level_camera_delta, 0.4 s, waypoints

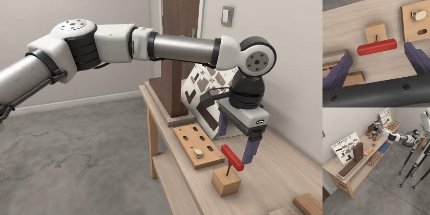R 178 335 373, 0 100 0, -29 0 96, 95. Base. Camera 507, -1 52 86, 100 2 0

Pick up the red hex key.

R503569501499501501500
